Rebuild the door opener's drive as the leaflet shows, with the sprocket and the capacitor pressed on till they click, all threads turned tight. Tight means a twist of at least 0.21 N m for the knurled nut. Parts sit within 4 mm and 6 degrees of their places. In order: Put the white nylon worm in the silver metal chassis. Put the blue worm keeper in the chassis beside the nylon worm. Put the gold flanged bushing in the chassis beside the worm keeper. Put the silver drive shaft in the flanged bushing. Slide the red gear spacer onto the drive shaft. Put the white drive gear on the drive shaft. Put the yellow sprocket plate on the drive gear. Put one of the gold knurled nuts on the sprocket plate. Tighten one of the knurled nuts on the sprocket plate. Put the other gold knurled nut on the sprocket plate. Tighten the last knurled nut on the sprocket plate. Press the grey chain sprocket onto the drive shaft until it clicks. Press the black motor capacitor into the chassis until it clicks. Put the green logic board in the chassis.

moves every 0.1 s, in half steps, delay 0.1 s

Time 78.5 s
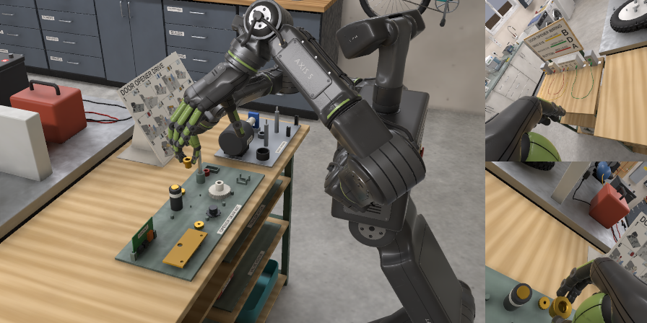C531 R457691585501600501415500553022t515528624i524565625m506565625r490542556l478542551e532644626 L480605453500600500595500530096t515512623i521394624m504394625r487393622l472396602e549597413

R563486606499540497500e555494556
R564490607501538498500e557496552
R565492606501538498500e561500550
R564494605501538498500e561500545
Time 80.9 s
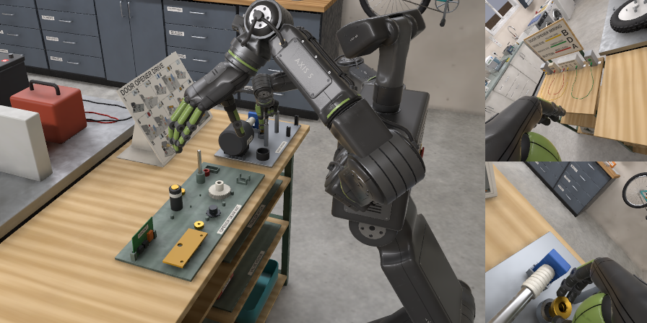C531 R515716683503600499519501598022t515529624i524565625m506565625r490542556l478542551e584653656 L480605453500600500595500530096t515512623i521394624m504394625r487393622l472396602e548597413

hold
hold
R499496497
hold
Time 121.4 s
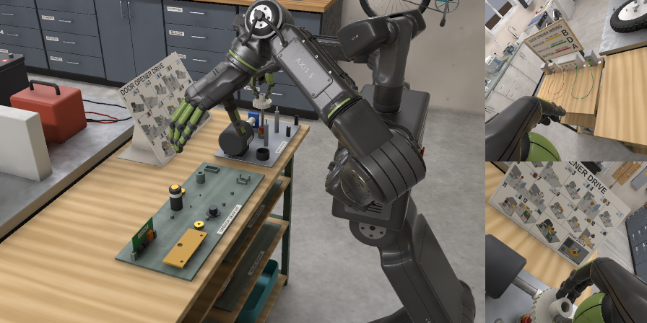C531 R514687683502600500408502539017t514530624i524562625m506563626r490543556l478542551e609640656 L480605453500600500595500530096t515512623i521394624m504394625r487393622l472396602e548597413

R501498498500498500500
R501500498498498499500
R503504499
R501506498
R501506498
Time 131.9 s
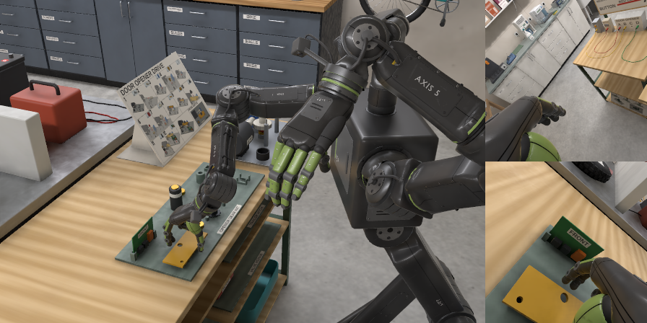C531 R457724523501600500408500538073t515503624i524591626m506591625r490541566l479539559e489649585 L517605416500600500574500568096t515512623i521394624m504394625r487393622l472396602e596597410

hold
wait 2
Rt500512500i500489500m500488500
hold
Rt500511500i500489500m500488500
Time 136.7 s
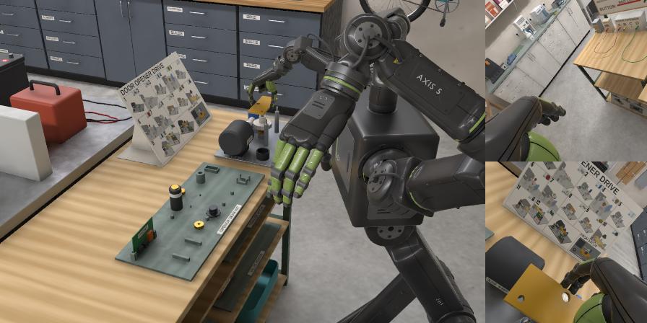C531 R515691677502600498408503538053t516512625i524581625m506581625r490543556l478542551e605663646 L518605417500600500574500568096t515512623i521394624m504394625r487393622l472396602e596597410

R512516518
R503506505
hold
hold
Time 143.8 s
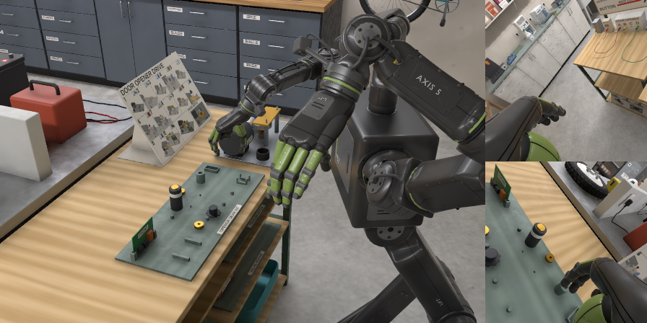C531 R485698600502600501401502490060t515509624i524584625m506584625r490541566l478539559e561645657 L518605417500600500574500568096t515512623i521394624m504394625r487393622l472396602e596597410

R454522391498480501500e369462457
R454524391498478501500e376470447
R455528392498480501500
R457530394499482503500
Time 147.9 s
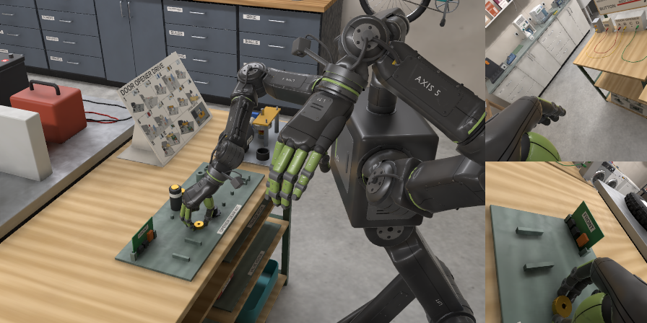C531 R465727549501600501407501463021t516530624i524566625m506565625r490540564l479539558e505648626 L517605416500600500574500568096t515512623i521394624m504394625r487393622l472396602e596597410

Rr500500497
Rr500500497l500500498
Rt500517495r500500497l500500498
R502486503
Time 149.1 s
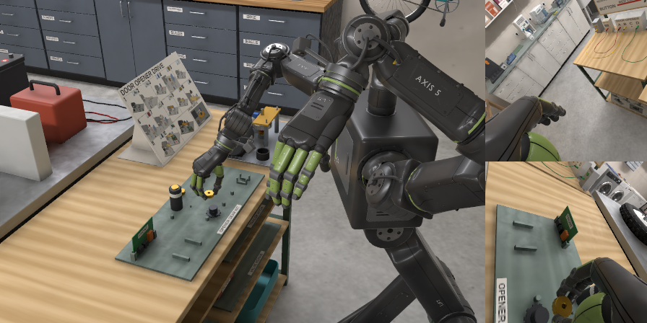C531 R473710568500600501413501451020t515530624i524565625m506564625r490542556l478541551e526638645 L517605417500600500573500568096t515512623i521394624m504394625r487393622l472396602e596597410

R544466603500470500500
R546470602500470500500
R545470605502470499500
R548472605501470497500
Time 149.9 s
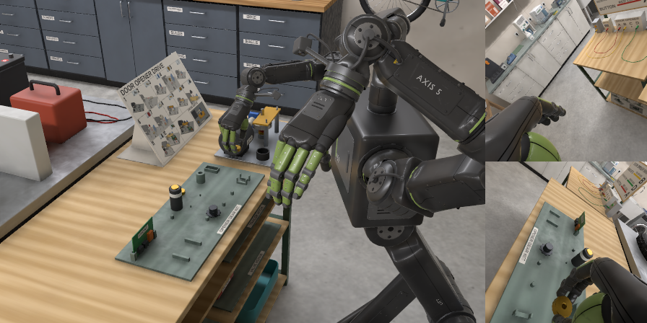C531 R494697614500600499445499416020t515530624i524565625m506564625r490542556l478542551e577654657 L518605417500600500574500568096t515512623i521394624m504394625r487393622l472396602e596597410

R546480606502470496500
R546482606502470496500
R547484608502468496500i498491497m501492497e502506499
R546488606502470496500e493504500
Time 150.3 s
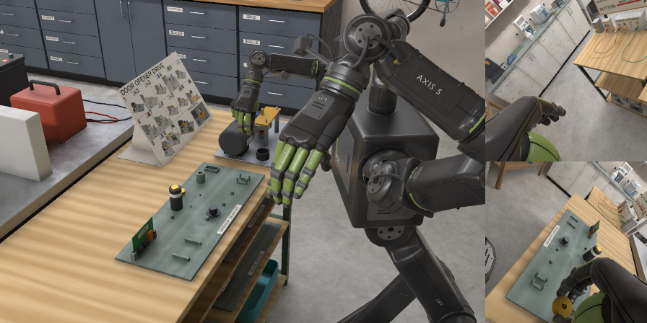C531 R503693634501600499463499407020t515530624i524565625m506564625r490542556l478542551e580656656 L518605417500600500574500568096t515512623i521394624m504394625r487393622l472396602e596597410

R546490606502472496500
R545496600503476498500
R539506589503482498500
R529514567502490496500
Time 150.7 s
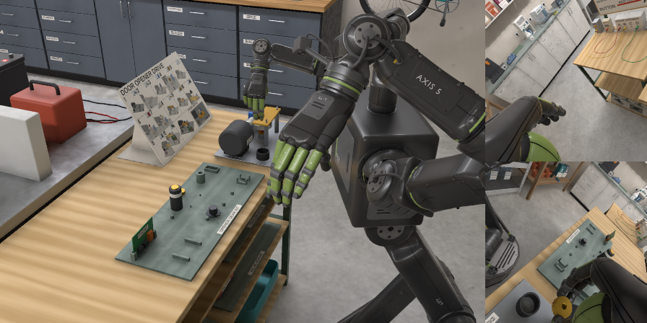C531 R513691656501600499482499402020t515530624i524565625m507565625r490542556l478542551e579656656 L518605417500600500574500568096t515512623i521394624m504394625r487393622l472396602e596597410

R519522545502496496500
R509520523503498498500
R503508508
hold
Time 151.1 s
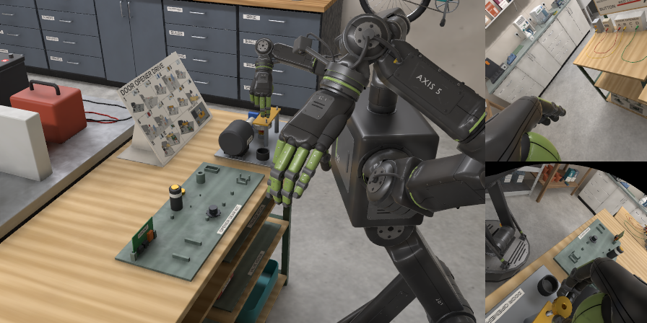C531 R517696667502600499487500401020t515530624i524565625m507565625r490542556l478542551e578655657 L518605417500600500574500568096t515512623i521394624m504394625r487393622l472396602e596597410

hold
hold
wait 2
R498498497
hold
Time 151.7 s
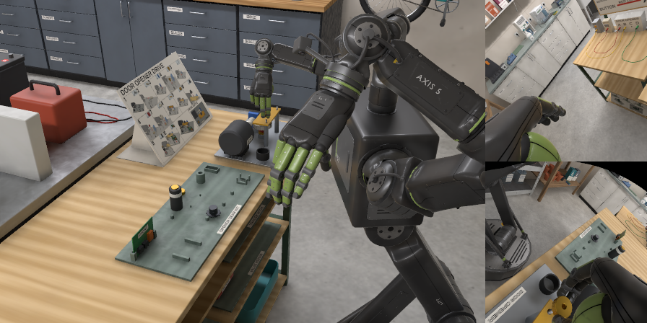C531 R517696667503600500487500401020t515530624i524565625m507565625r490542556l478542551e578654657 L518605417500600500574500568096t515512623i521394624m504394625r487393622l472396602e596597410

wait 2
R501498497
R502500499501498502500
R502504499
R502508499
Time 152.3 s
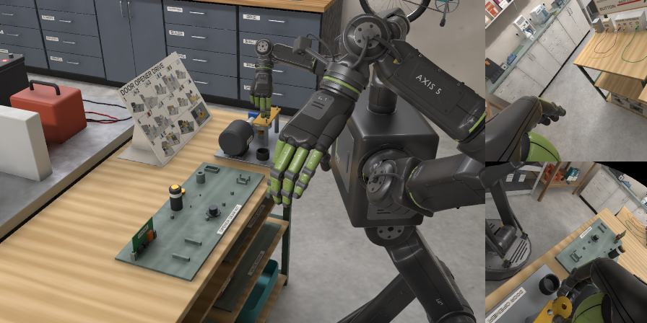C531 R517696667502600500487500401020t515530624i524565625m507565625r490542556l478542551e578655657 L518605417500600500574500568096t515512623i521394624m504394625r487393622l472396602e596597410

R499508498
R499508498
R499508498
R499508498t502518494
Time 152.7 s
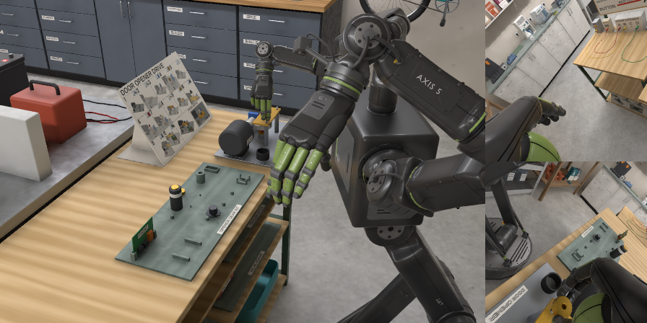C531 R518698667502600500488500401020t515530624i524565625m507565625r490542556l478542551e579655656 L518605417500600500574500568096t515512623i521394624m504394625r487393622l472396602e596597410

R499508498
R499508498
R499508498
R499508498
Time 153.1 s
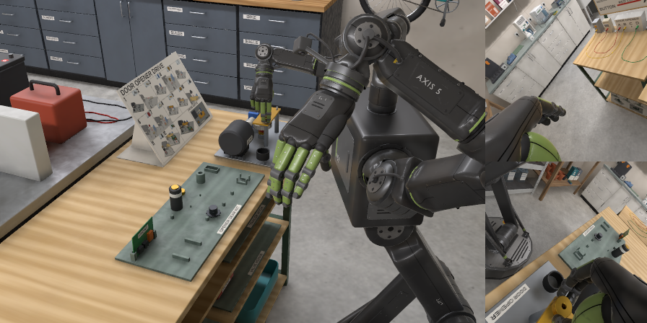C531 R518701667502600500488500401020t516530624i524565625m507565625r490542556l478542551e579655656 L518605417500600500574500568096t515512623i521394624m504394625r487393622l472396602e596597410

hold
R499496498
hold
hold
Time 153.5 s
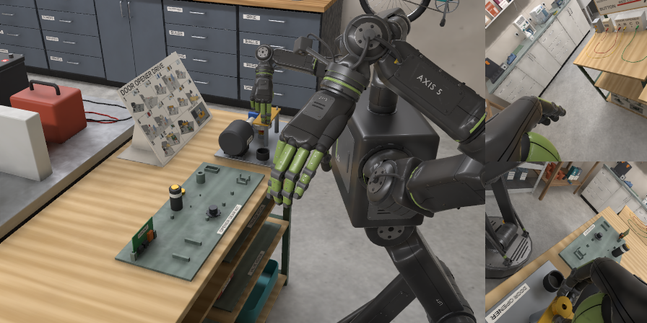C531 R518701667502600500488500401020t515530624i524565625m507564625r490542556l478542551e579655656 L518605417500600500574500568096t515512623i521394624m504394625r487393622l472396602e596597410

hold
hold
hold
R501498497499500503500
R502498496499502506500
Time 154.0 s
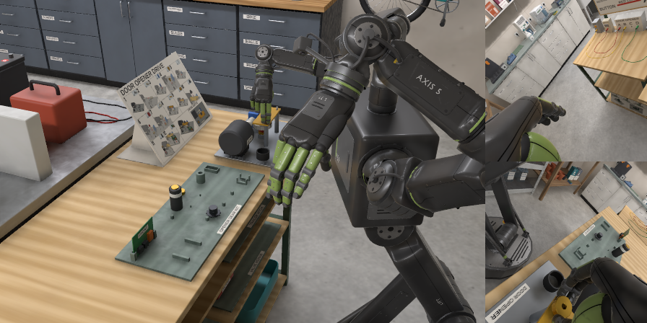C531 R518701667502600500488500401020t516530624i524565625m507564625r490542556l478542551e579655656 L518605417500600500574500568096t515512623i521394624m504394625r487393622l472396602e596597410

R502498496499514503500
R502498496500530500500
R501498497500550500500
R501498497498568501500
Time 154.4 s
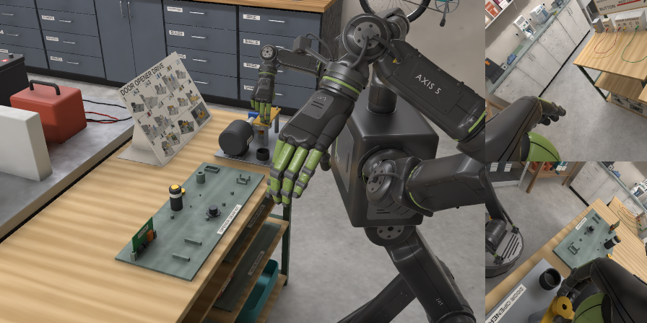C531 R518701667500600500473500404020t515530624i524565625m507565625r490542556l478542551e583657656 L517605417500600500574500568096t515512623i521394624m504394625r487393622l472396602e596597410

R502498499497588499500e573534472
R502496499497598499500t503519494m499491497
R502496499498604501500e583530458
R502498499498604501500
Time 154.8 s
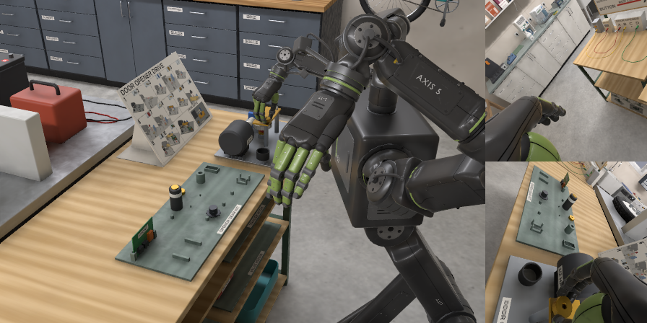C531 R518701667500600500420500440020t515530624i524565625m506565625r490542556l478542551e597662650 L518605417500600500573500568096t515512623i521394624m504394625r487393622l472396602e596597410

R501498497498604501500e565512460
R499498498498602501500
R499498498498598501500e536504475
R499498498498596501500e514512485
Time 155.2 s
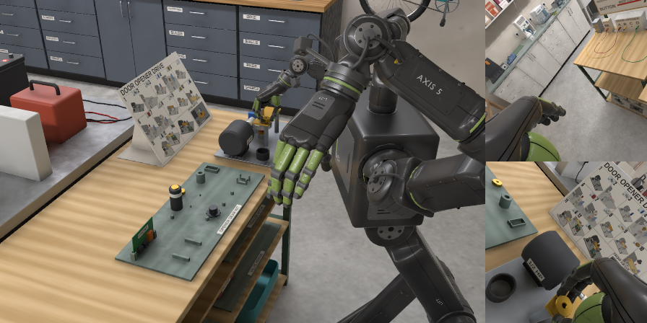C531 R518701667500600500401500511020t515531624i524566625m506565626r490542556l478542551e610665643 L518605417500600500573500568096t515512623i521394624m504394625r487393622l472396602e596597410

R499498498497596499500e496514498
R499500498497594499500
R499500498499598498500e462500526
R499500498499602498500
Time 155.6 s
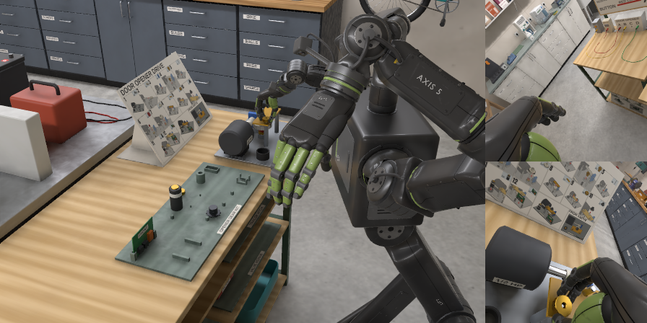C531 R518701667500600500432500573020t516531624i524566625m506565626r490542556l478542551e611666642 L518605417500600500573500568096t515512623i521394624m504394625r487393622l472396602e596597410

R499500498497598499500e427488543
R500500500497588499500
R500500500499570498500e438472533
R500500500499552498500e452462526
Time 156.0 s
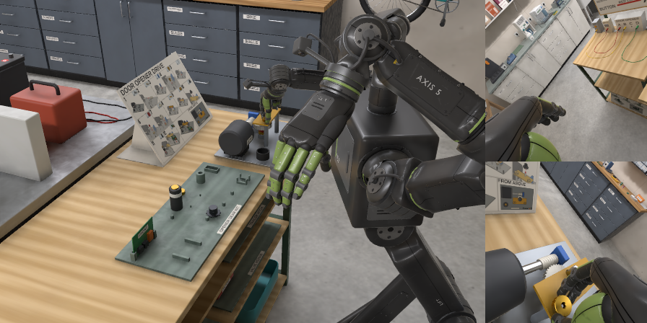C531 R518701667499600500493500600020t517531624i524566625m506564625r490542556l478542551e597664650 L517605417500600500574500568096t515512623i521394624m504394625r487393622l472396602e596597410

R500500500499532498500t500518494i498489497
hold
hold
hold
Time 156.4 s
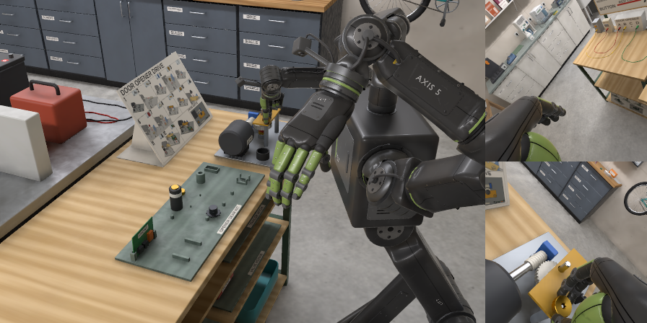C531 R518701667500600501512499599020t517530624i524565625m506564625r490542556l478542551e590659654 L517605417500600500574500568096t515512623i521394624m504394625r487393622l472396602e596597410

R499498498t500509498i499495499m500496499e501492502
R496496498500496500500t500501500i500501500m500500501e499484503
R496496498500484500500t500498500i500502500m500502500e513488498
R496498498500468500500t500496500i500504500m500504500
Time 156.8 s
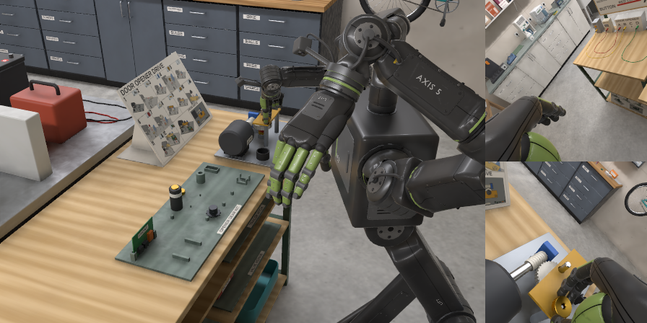C531 R518701667500600501510499599022t517529625i524566625m506565626r490542556l478542551e590657654 L518605417500600500574500568096t515512623i521394624m504394625r487393622l472396602e596597410

R496498498500448500500t499495500i500505500m500506499r500499502l500499501
R499498498501428502500i500503500m500505499r500499504l500499504
R502498499501410502500m500502500l500499503
R502496499501400502500t499499500r500499506l501498503e582510456
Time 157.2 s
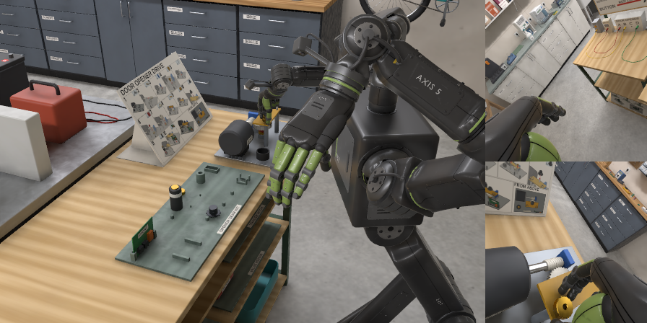C531 R517701667500600500467500595033t516524624i524571625m506571625r490541559l478540554e599657650 L518605417500600500574500568096t515512623i521394624m504394625r487393622l472396602e596597410

R500496500504398502500l501498503e564490463
R498498501502400503500r500499504l501499503e546446478
R498498501502410503500r500500502e526416492
R498496504502420503500r500500502l500500502
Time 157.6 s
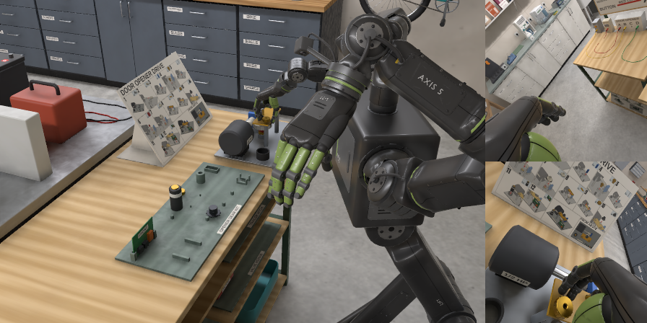C531 R518701666501600500412501547033t515523624i524571625m506571626r490540565l479539558e613653644 L518605417500600500574500568096t515512623i521394624m504394625r487393622l472396602e596597410

R498496504502424503500
R497496502501420502500e479528512
R498498501503418501500
R497500499503410501500
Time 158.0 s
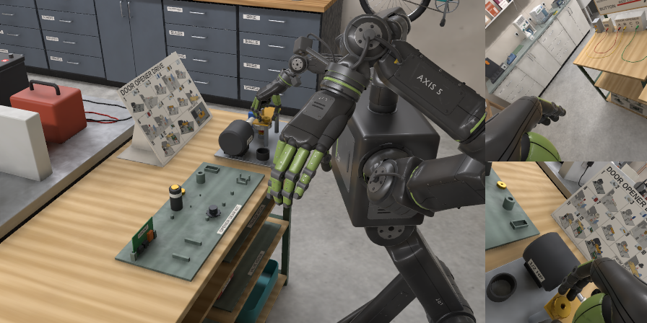C531 R518701667500600500400500491033t515523624i524571625m506571626r490540566l478538559e612649645 L518604417500600500573500568096t515512623i521394624m504394625r487393622l472396602e596597410

R499502498502402499500
R499498498503394501500e419508538
R499500498503392501500
R498500497504398499500
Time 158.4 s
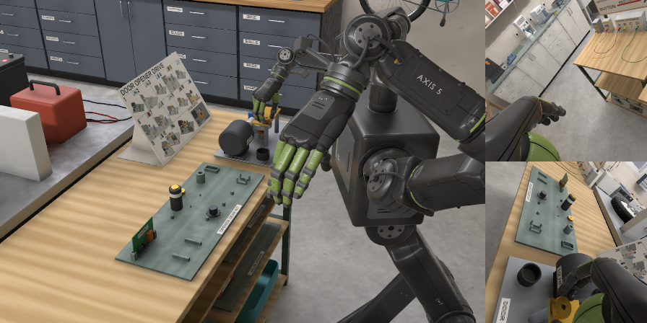C531 R518701667499600500433499426033t515523624i524571625m506571626r490540566l478538559e599652651 L518605417500600500574500568096t515512623i521394624m504394625r487393622l472396602e596597409

R498498497503410498500
R498500497503428498500
R499500498502448499500
R499500498502468499500
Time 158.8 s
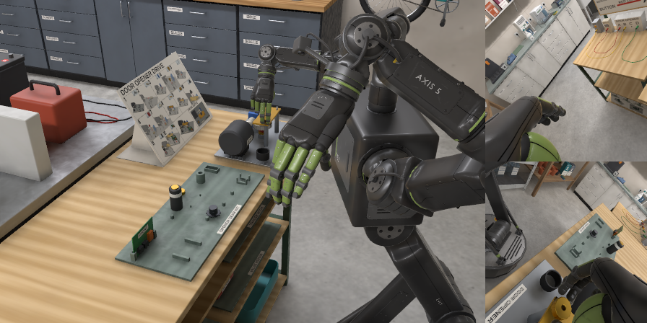C531 R518701667499600499487499401033t515523624i524571625m506571626r490540566l478538559e582649656 L517605417500600500574500568096t515512623i521394624m504394625r487393622l472396602e596597410

hold
R501498497
hold
hold
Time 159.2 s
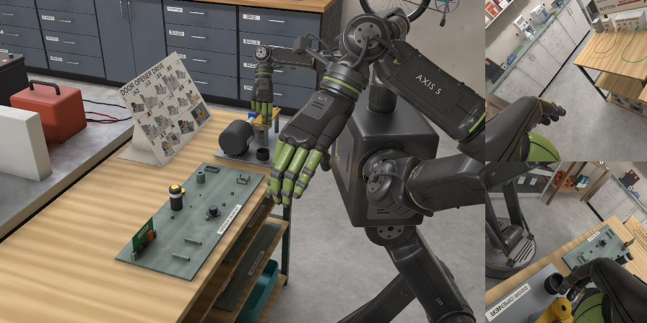C531 R518701667500600499496499400033t515523624i524571625m506571626r490540566l478538559e578648657 L518605417500600500574500568096t515512623i521394624m504394625r487393622l472396602e596597410

R500498500t500511500i500489500m500488500
hold
Rt500504499i500499500m500498499
R499498498502504499500t501509497i499500499m500498497r500500498l501501499
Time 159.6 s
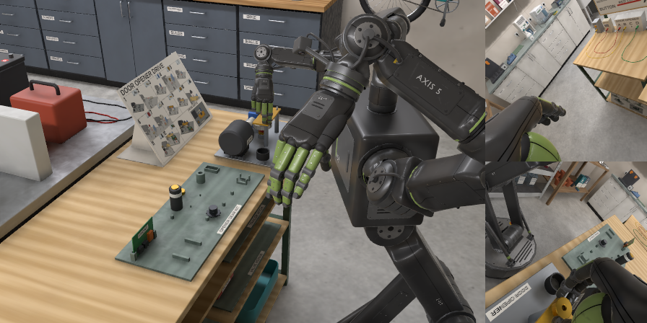C531 R518701667500600500496500400022t515528625i524564626m506565627r490540566l478538559e579648657 L518605417500600500574500568096t515512623i521394624m504394625r487393622l472396602e596597410

R499498498502516499500t502517494i499496498m500494496r500500497l501501497
R501496497499530498500t502519494i499493497m500491496r500500497
R501496497497552499500t502519494i499491497m500489496r500500497l501500497e546514490
R501496497498572501500r500500497
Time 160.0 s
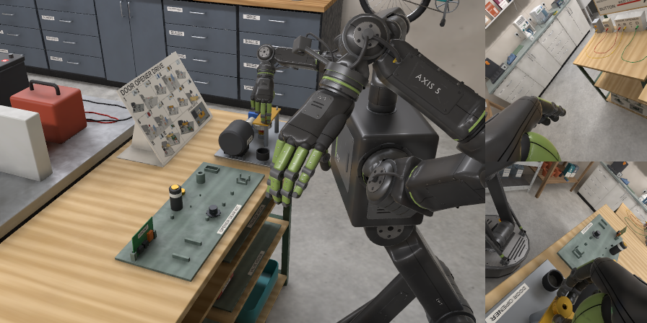C531 R518701667501600500480500402020t515530624i524565625m506565625r490540563l479539556e581649657 L517605417500600500574500568096t515512623i521394624m504394625r487393622l472396602e596597410

R501494497498590501500r500500497l500500498e582522475
R500494500498600501500r500500497l500500498
R500494500498604501500
R499494498498604501500m499489496r500501497l500501498
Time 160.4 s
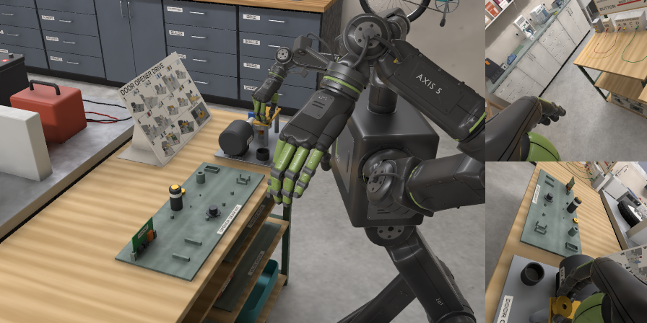C531 R518701667501600500423501436020t515531624i524565625m507566625r490540560l479539554e597652652 L518605417500600500573500568096t515512623i521394624m504394625r487393622l472396602e596597410

R497494499498600501500e568484465
R497494499498590501500
R497494499499582503500r500501499l500501499e534466479 Le499500503
R497494499498578501500e523470487
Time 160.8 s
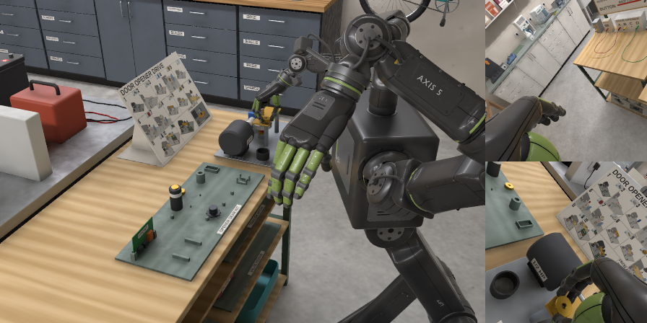C531 R518701667501600500400501501020t516531624i524565625m506565625r490541557l478540552e611649645 L518605417500600500573500568096t515512623i521394624m504394625r487393622l472396602e596597410

R496494498498574501500e510488493 Le501496497
R496496498497576499500r499501499l500501499
R496496498497580499500e487506509 Le499500498
R496496498497584499500
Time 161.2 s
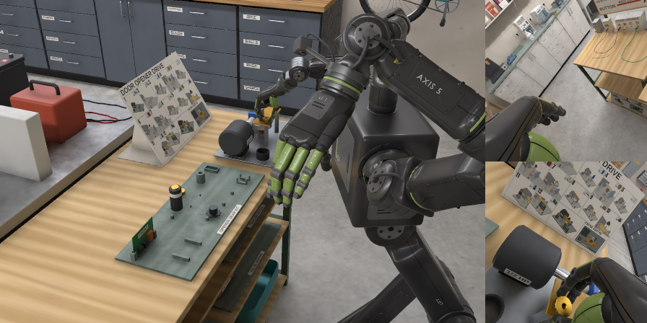C531 R518701667501600499416501554020t516530624i524565625m506565625r490542556l478542551e613644644 L518605417500600500574500568096t515512623i521394624m504394625r487393622l472396602e596597410

R496498498499594498500e453516530
R496498498499598498500
R496498498499596498500
R496498498499584498500
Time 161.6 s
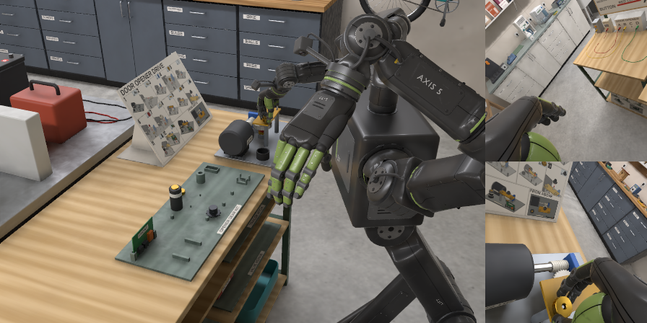C531 R518701667499600499470500595020t515530624i524565625m506565625r490542556l478542550e604647649 L518605417500600500574500568096t515512623i521394624m504394625r487393622l472396602e596597410

R499498498499562498500
R499498498499542498500
R499498498499522498500
hold
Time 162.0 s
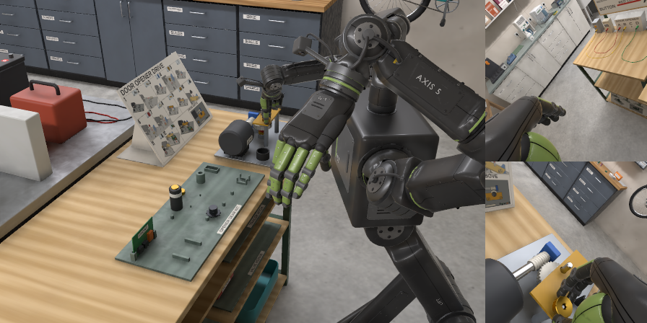C531 R517701667499600500511500599020t515530624i524564625m506565625r490542556l478542550e591646655 L518605417500600500574500568096t515512623i521394624m504394625r487393622l472396602e596597410

R499496498499502498500
hold
hold
Rt501514496i499494498m500492497
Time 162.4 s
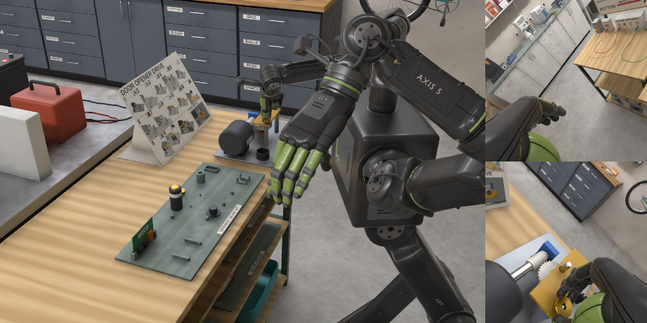C531 R517701667499600500512500599020t515530624i524564625m506565625r490542556l478542550e589646655 L518605417500600500574500568096t515512623i521394624m504394625r487393622l472396602e596597410

R499496498500496500500t500505499i500498500m500497499
R499496498500484500500t500499500i500501500m500501500e518506495
R499496498500470500500t500497500i500503500m500503500
R499498498502448499500t500496500i500505500m500505500
R501498497503428501500
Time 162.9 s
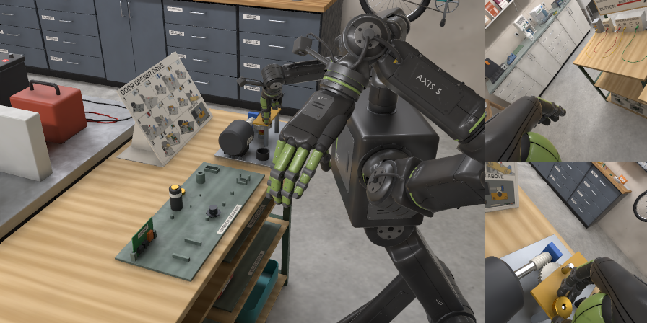C531 R517700667500600500501500600024t515528624i524566625m506567626r490542556l478542550e593647654 L518605417500600500574500568096t515512623i521394624m504394625r487393622l472396602e596597410

R502498499501412502500t500497500i500501500r500499502l500499501e583502462
R503498501501400502500i499500500r500499504l500499503
R501498502501402502500t500498500l501498506e563472464 Le500500500
R500498500502410503500i500501500r500499506l501499504e536430475
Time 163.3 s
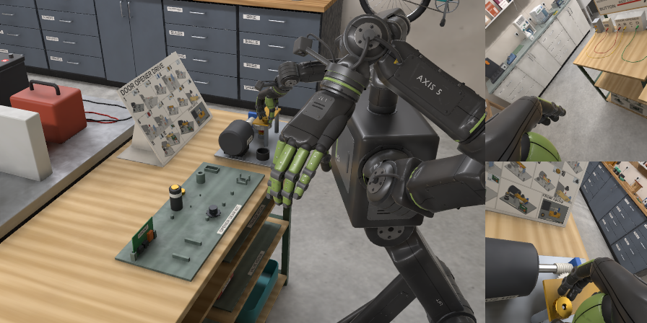C531 R518701667501600499442501582031t515524624i524570625m506571626r490541558l478541552e608646647 L518605417500600500574500568096t515512623i521394624m504394625r487393622l472396602e596597410

R498498501502418503500e510412486
R498496504504428502500r500499505l500500502
R498496504504436502500r500500502
R499498503501436502500r500500502l500500502
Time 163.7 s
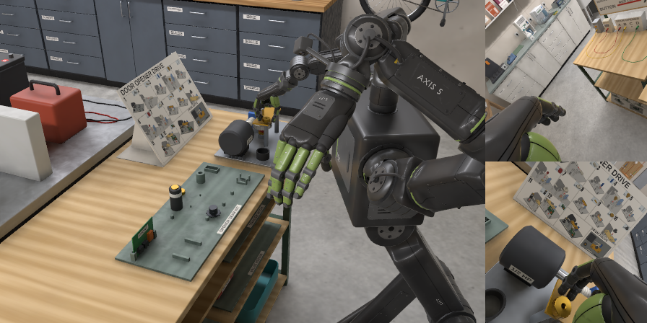C531 R518701667501600500406501533033t515523624i524570625m506571626r490540564l478540556e611633644 L518605417500600500573500568096t515512623i521394624m504394625r487393622l472396602e596597410

R500500500500428500500
R499500498502420499500
R497500499503410501500l501500501
R497500499503400501500
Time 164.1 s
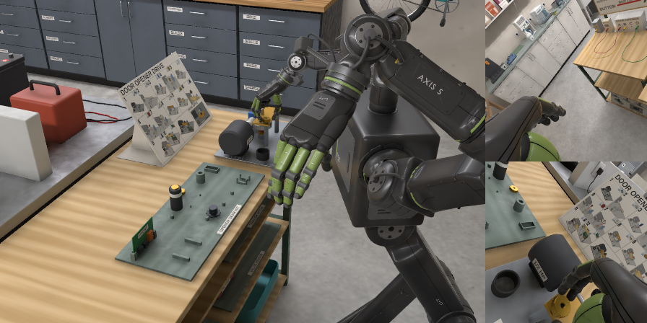C531 R518701667500600500402500481033t515523624i524570625m506571626r490540566l478540558e609641647 L518605417500600500574500568096t515512623i521394624m504394625r487393622l472396602e596597410

R496500498503394501500l501499501
R498500497503394498500
R498500497503400498500
R498500497503410498500
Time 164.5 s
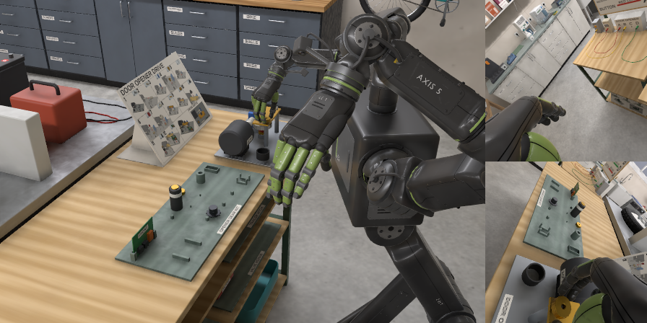C531 R518701667500600500442500419033t515523624i524570625m506571626r490540566l479539559e593646654 L518605417500600500574500568096t515512623i521394624m504394625r487393622l472396602e596597410

R501500497502430499500
R501500497502450499500
R501500497502470499500
hold
